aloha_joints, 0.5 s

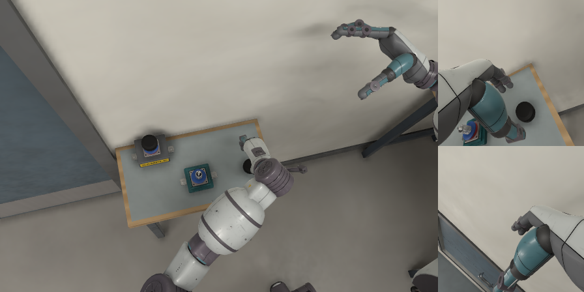R joints 30 51 10 128 -90 42 -113, 569 -240 610, 16 99 -5, 96 -15 23, 119, tips 21 -14 152, 30 130 154, 6 130 155. L joints 52 22 -64 115 16 -92 60, 581 -80 94, 0 0 -100, -99 14 0, 92, tips 21 -2 153, 34 -115 155, 9 -115 154. Torso joints 552. Camera 341 266 1284, 27 -21 -94, -48 -88 6
[0.909, 0.381, -1.109, 2.002, 0.273, -1.612, 1.055, 0.78, 0.021, -0.002, 0.153, 0.034, -0.115, 0.155, 0.009, -0.115, 0.154, 0.530, 0.898, 0.180, 2.228, -1.572, 0.726, -1.971, 1.00, 0.021, -0.014, 0.152, 0.030, 0.130, 0.154, 0.006, 0.130, 0.155, 0.552]

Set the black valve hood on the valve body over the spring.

[0.878, 0.379, -1.143, 1.936, 0.229, -1.528, 1.068, 0.57, 0.021, -0.015, 0.153, 0.034, -0.102, 0.155, 0.009, -0.101, 0.154, 0.530, 0.898, 0.180, 2.228, -1.571, 0.726, -1.971, 1.00, 0.021, -0.014, 0.152, 0.030, 0.130, 0.154, 0.006, 0.130, 0.155, 0.552]
